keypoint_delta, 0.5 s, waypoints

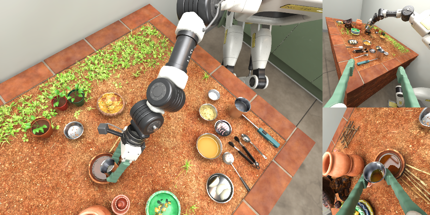R -77 718 108, -39 80 -46, -13 45 89, 43. L 786 566 338, -93 37 -2, -8 -15 99, 124. Camera 811, 11 89 44, 99 -12 0

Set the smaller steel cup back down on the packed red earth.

R508504716533487478480461441 L500500500
